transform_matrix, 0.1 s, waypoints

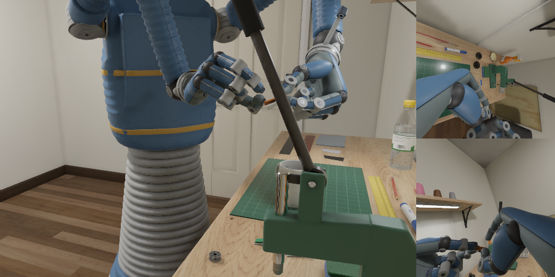R 765 16 259, 77 51 -38, 63 -52 57, 13, tips 29 47 176, 31 103 179, 11 70 119, -19 64 107. L 787 71 260, 13 -98 -13, -67 -18 72, 0, tips 27 -62 196, 30 -89 198, 11 -71 102, -18 -68 90. Camera 1374 -383 344, -89 39 -24, 40 91 0
right matrix: -0.097 0.629 0.772 0.765 0.681 -0.524 0.512 0.016 0.726 0.575 -0.377 0.259; gripper: 0.013; thumb: 0.029 0.047 0.176; index: 0.031 0.103 0.179; middle: 0.011 0.070 0.119; ring: -0.019 0.064 0.107
left matrix: 0.733 -0.667 0.132 0.787 0.011 -0.182 -0.983 0.071 0.680 0.722 -0.126 0.260; gripper: 0.000; thumb: 0.027 -0.062 0.196; index: 0.030 -0.089 0.198; middle: 0.011 -0.071 0.102; ring: -0.018 -0.068 0.090

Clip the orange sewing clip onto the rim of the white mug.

right matrix: -0.091 0.631 0.770 0.734 0.676 -0.529 0.513 -0.052 0.732 0.567 -0.378 0.264; gripper: 0.014; ring: -0.019 0.065 0.107
left matrix: 0.726 -0.665 0.176 0.782 -0.084 -0.340 -0.937 0.071 0.683 0.665 -0.302 0.254; thumb: 0.029 -0.078 0.191; index: 0.032 -0.075 0.192; middle: 0.011 -0.071 0.101
